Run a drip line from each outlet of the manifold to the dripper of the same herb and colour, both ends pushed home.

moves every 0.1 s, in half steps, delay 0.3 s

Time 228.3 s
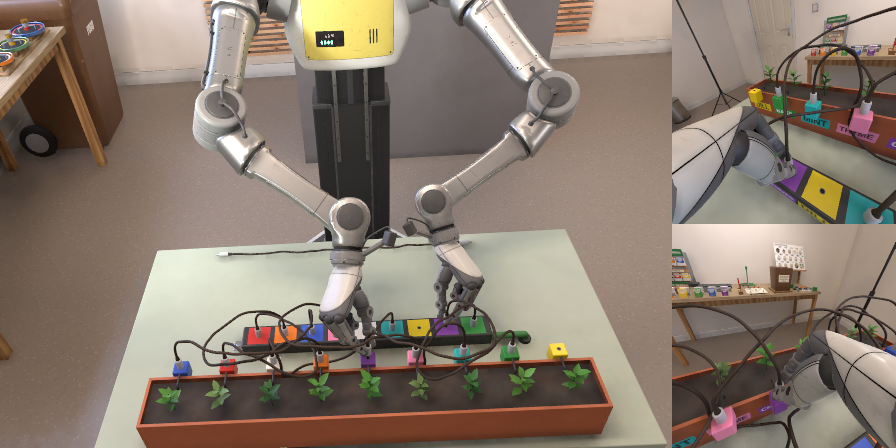C540 R502712417538586466437497422001t516538635i518561636m507549567r488547560e434642509 L545729447473589463423503563001t516463636i517440637m507451568r489453559e606654530

R497504503t506521493i503480492 L500502503
Rt507524492i504477490 Lt504478493i504522492r500500501
Rt507527490i504474488 Lt504479493i504521493
Rt507529489i506472487 Lt504476492i504524491
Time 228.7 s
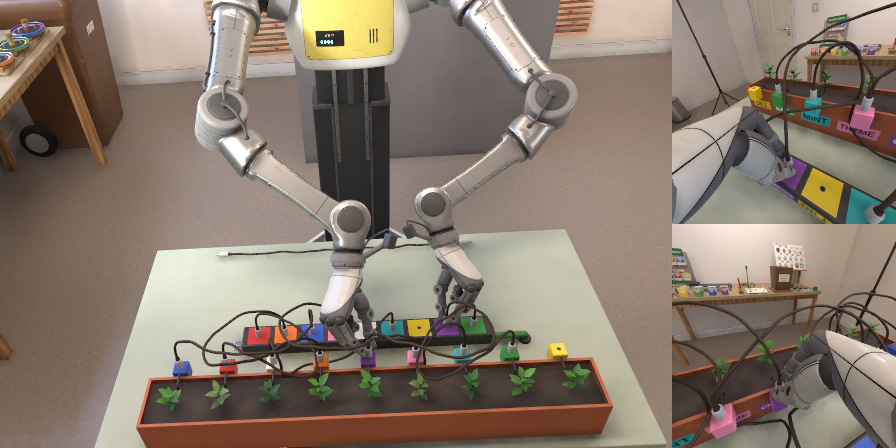C540 R502713417538586466437497422001t516538635i518561636m507549567r488547560e434643509 L545730447473589462423503563001t516463636i517439637m507451568r489453559e605655530

Rt507532487i506469485 Lt504474490i502528488
Rt507533486i506468484 Lt505471488i502530486
Rt508533486 Lt505468486i504532485
R497504503t507533486 Lt506465484i505535483
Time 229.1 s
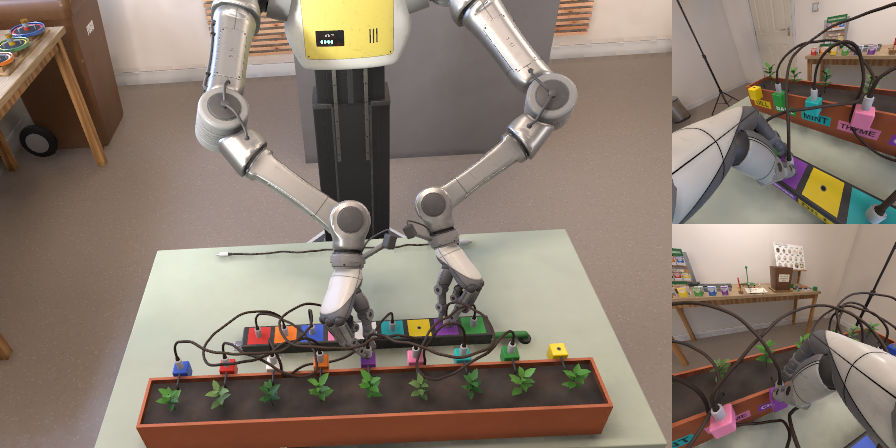C540 R502713417538586466437497422000t516538635i517561636m507549567r488547560e434643509 L545730447473589462423503563001t516462636i520440637m507451567r489453560e606655530

R497506503 Lt506465485
R497510503 Lt506465485
R500512503 Lt505474490i504527489r500500499
R500510503500500500500 Lt504481494i503519493
